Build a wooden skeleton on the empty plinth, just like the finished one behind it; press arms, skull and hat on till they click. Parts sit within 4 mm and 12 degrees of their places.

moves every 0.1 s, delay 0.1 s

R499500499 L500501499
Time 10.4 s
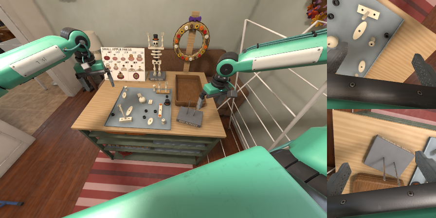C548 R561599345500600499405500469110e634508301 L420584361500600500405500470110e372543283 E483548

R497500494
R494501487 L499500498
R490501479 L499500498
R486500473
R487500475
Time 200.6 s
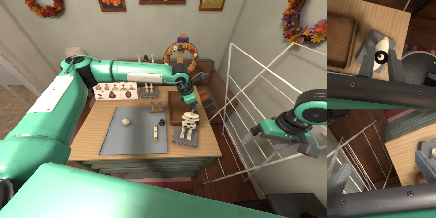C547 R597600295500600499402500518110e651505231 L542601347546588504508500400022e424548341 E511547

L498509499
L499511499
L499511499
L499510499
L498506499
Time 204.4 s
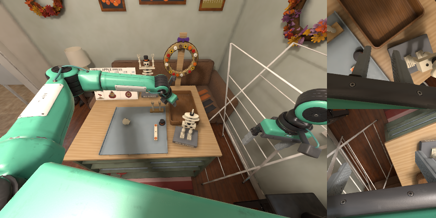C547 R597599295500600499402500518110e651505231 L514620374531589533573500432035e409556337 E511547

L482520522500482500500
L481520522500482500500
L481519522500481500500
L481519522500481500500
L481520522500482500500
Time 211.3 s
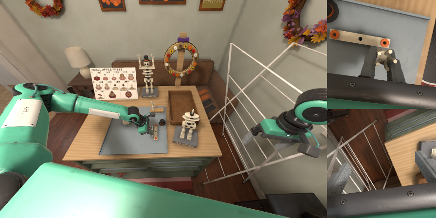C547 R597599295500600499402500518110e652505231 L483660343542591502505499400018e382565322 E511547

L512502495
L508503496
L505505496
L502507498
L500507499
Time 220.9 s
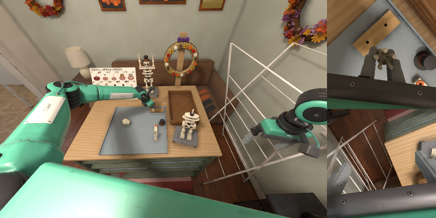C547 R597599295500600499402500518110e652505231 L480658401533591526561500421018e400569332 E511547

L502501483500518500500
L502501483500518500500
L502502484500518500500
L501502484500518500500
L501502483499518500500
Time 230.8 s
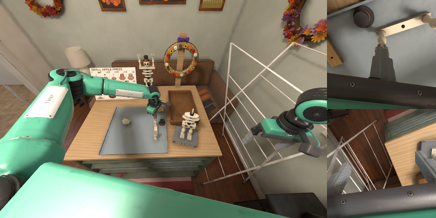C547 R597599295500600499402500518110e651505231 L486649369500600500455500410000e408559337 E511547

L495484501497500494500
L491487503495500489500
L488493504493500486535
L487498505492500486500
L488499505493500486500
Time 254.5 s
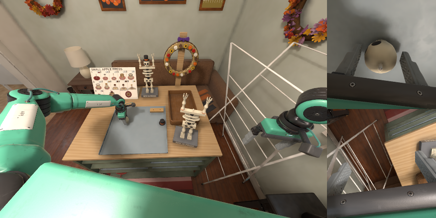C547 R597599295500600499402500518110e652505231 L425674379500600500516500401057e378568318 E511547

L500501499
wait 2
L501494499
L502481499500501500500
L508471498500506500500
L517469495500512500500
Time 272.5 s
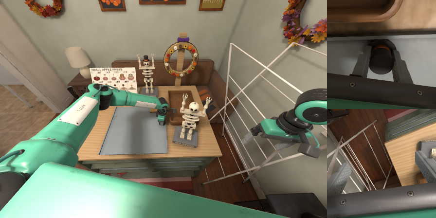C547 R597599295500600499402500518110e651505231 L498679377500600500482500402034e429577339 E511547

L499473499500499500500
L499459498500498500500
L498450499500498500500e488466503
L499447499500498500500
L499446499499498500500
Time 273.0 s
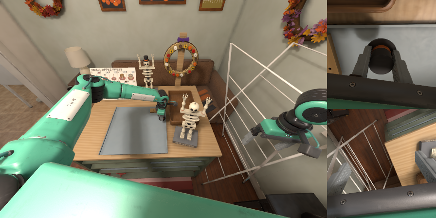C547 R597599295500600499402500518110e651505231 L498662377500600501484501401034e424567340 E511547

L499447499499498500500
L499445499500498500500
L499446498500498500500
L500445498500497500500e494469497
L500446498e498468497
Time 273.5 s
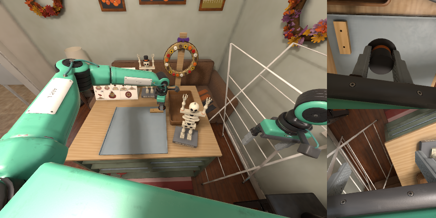C547 R597600295500600499402500518110e651505231 L498630377500600501488501401034e418551339 E511547

L503447495499498500500
L506447492499497500500
L510449489500497500500
L514450485500498500500
L517453481500498500500
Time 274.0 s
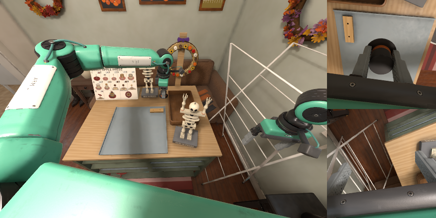C547 R597599295500600499402500518110e651505231 L502600374500600501493501400034e417535337 E511547

L520456478500497500500e515473496
L523458475e519473496
L526461472500498500500e521475496
L527464470500498500500e523477496
L528466470499498500500e525478495
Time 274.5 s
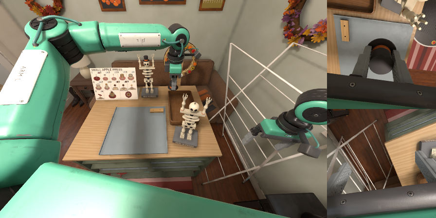C547 R597599295500600499402500518110e651505231 L515577361500600501497501400034e425522335 E511547

L529465470499497500500
L529470468500497500500
L530477467500497499500
L527496471500497499500
L521514477500497500500
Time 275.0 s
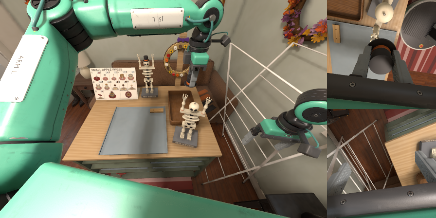C547 R597599295500600499402500518110e651505231 L531561345500600500502500400034e438511333 E511547

L512529486500497500500
L506537492500497499500
L501540497500498499500
L499539498500499500500e503513505
L499532499500499500500
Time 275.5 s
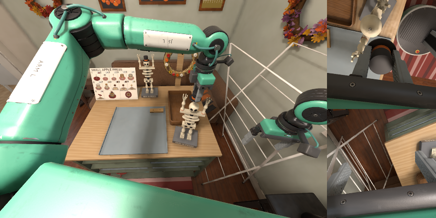C547 R597599295500600499402500518110e651505231 L537576340500600500507500400034e445516335 E511547

L499524499
L498513499
hold
hold
hold
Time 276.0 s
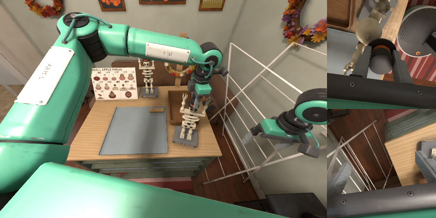C547 R597599295500600499402500518110e651505231 L537587339500600500508500400034e446520336 E511547

hold
hold
L503501505
L507501511501499500500
L508501513
L508501513
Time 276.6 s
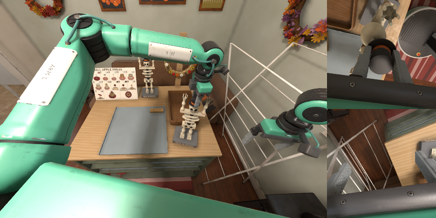C547 R597599295500600499402500518110e651505231 L539587343500600500509500400034e447520336 E511547

L505502510
L502504505
L500506501
L500507500
L499507499
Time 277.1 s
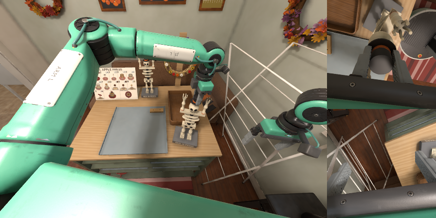C547 R597599295500600499402500518110e651505231 L541589347500600501509501400034e450522337 E511547

L499507499
hold
hold
L498501499
hold
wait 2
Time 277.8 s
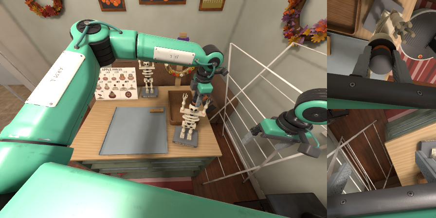C547 R597599295500600499402500518110e651505231 L541591347500600501509501400034e451524337 E511547

hold
L498501498
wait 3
L499502499
L499504499
L499506499
L498507499
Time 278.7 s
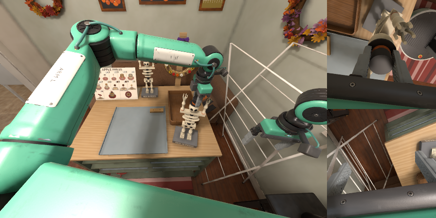C547 R597599295500600499402500518110e651505231 L541591347500600501509501400034e451524337 E511547

L498508499
L499511500
L499514500
L499516499
L499516499
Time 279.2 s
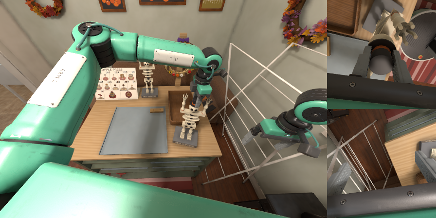C547 R597599295500600500402500518110e651505232 L542593347500600501509501400034e451525338 E511547

hold
hold
L499509499
L499503499
L499499499
L498497499
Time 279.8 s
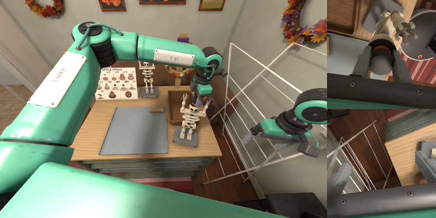C547 R597599295500600499402500518110e651505232 L542592347500600500509500400034e451525338 E511547

hold
L498497498
hold
hold
hold
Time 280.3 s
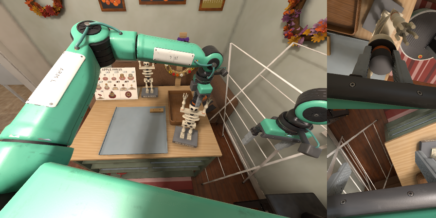C547 R597599295500600499402500518110e651505231 L541591347500600501509501400034e450524337 E511547

hold
hold
L498502499
L498504499
L498504499
L499502499500500500514
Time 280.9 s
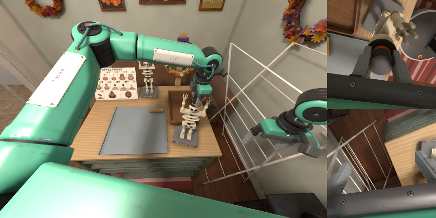C547 R597599295500600499402500518110e651505231 L541592347500600500509500400034e450525338 E511547

hold
hold
hold
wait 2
L498489499
L498476499e499485495
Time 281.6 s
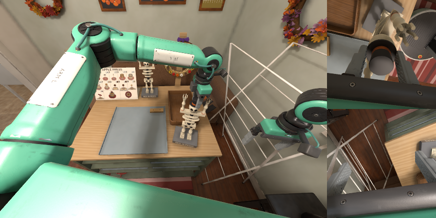C547 R597599295500600499402500518110e651505231 L541592347500600500509500400048e451525338 E511547

L494466499e495480494
L487464499e489481494
L472471501e474485496
L457481504e461490497
L449489505e454494496
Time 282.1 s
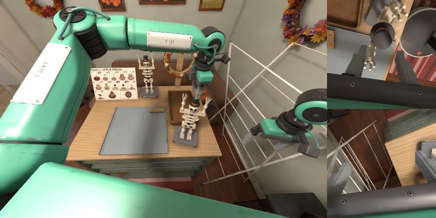C547 R597600295500600499402500518110e651505232 L535577347500600501509501400048e444517335 E511547

L448495504e453498495
L447497504e452501494
L448498504e453503492
L450503504e456505490
L454507504e461506490
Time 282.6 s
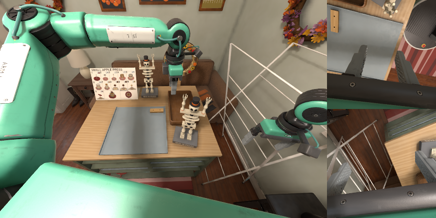C547 R597600295500600499402500518110e651505231 L508573349500600501509501400048e418516332 E511547

L467511502499500500500
L481513501
L492510500
hold
hold
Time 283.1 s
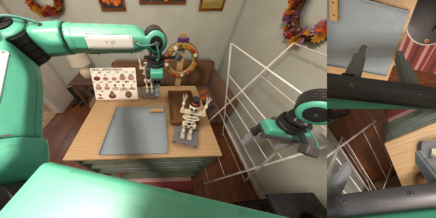C547 R597599295500600499402500518110e652505231 L494578351501600500509500400048e404520329 E511547

hold
hold
hold
hold
hold
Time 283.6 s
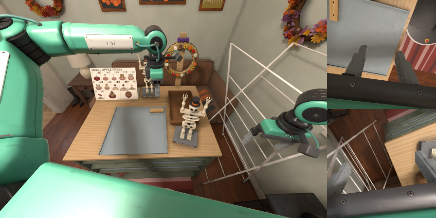C547 R597599295500600499402500518110e651505231 L494578351500600500509500400048e404520329 E511547

hold
hold
hold
hold
hold
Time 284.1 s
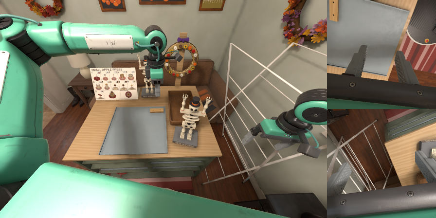C547 R597599295500600499402500518110e651505231 L494578351500600500509500400048e404520329 E511547

done
